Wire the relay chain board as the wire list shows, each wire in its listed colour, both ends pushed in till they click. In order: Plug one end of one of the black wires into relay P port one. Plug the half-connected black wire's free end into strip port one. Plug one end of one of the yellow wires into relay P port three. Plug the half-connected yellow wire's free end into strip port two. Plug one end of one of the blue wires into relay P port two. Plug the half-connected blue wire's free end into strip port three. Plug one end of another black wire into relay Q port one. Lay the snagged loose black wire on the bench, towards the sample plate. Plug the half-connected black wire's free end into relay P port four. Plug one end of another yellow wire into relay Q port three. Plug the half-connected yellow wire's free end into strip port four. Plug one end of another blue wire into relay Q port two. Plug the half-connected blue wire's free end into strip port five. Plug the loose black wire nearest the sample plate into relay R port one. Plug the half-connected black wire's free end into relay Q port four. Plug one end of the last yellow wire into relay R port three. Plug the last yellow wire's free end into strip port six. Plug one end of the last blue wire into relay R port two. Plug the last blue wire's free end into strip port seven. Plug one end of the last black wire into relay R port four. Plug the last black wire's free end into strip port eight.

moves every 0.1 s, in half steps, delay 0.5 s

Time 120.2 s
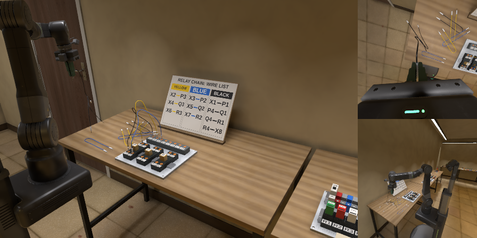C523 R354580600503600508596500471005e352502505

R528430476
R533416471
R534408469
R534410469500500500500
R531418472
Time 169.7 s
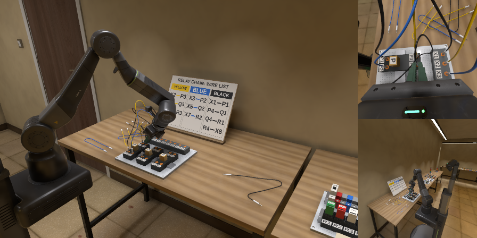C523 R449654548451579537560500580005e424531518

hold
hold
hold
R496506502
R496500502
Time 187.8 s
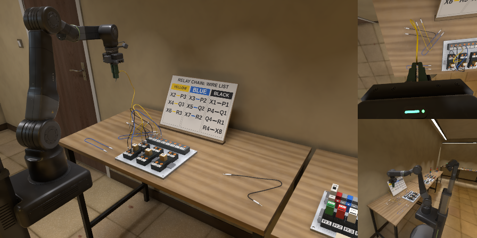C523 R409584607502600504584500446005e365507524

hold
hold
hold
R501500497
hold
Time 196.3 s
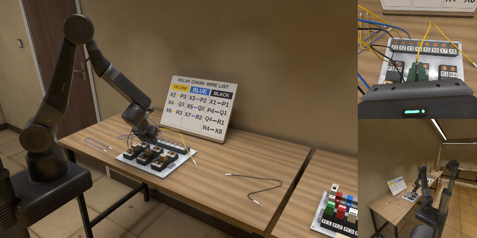C523 R460651538527580553589500455005e408516504

R499498503
hold
hold
hold
R496504500
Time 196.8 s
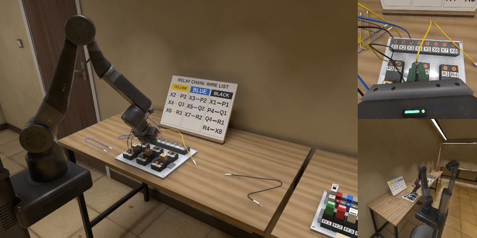C523 R460651538527580554589500455005e408516504

R496508500
R497510499
R497508499
R497508499
R497508499
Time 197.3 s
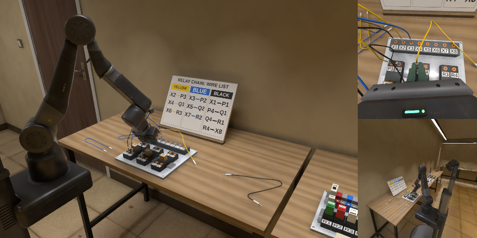C523 R460651538527580554589500455005e408516504

hold
hold
hold
R498508501
R498514501
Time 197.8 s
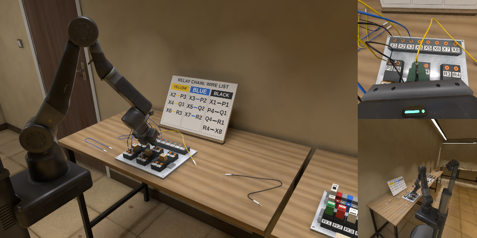C523 R460653538528580554589500454005e411518504

R498518501
R497518499
R498520501
R498518501
hold
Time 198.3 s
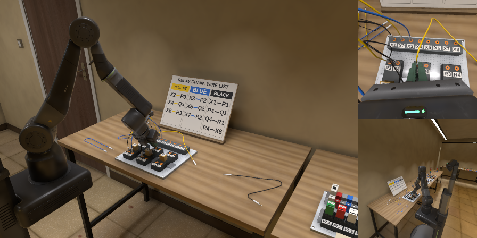C523 R460654538528579554589500454005e412519504

hold
hold
R496508500
R496502500
R496498500
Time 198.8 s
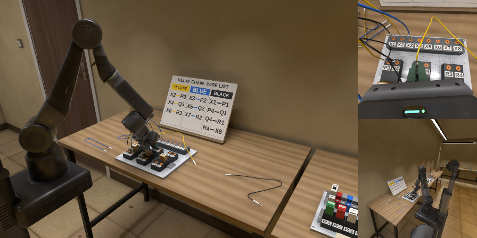C523 R460656538528579555589500455005e414520504

R496496500
hold
R497494499
hold
hold
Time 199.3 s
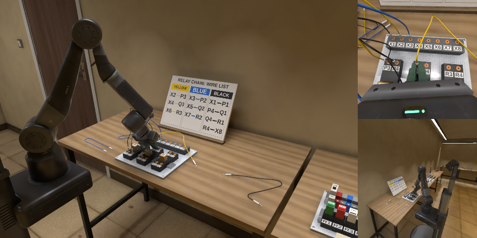C523 R460656538528580554589500454005e413520504

R497496499500500500510
R497498499500500500509
hold
R497500499502500499500
hold
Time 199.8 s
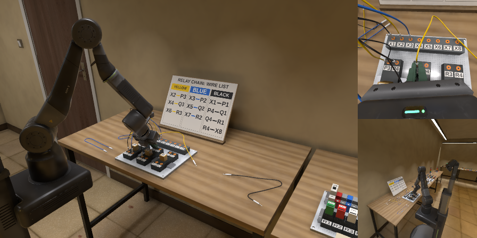C523 R460656538527580553589500454005e413519504

hold
hold
hold
hold
R495478494
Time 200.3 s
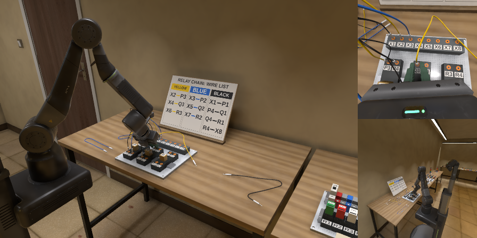C523 R460656538527580554589500455014e413520504

R493456486498498501516
R500442480495494503500
R511444481488486503500
R521452488481474507500
R526462490476466509500
R533468491469460508500
R537474494463456506500
R539478497461456503500
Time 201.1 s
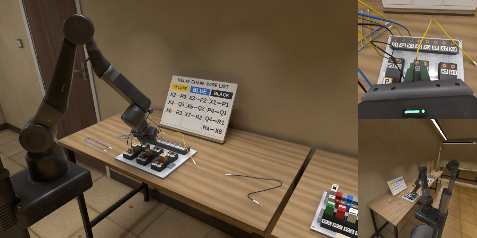C523 R460647535524582552591500458015e403513502

R539480497462456500500
R538480495463454497500
R539482497463454493500
R539482499464456490500
R542480500465456488500
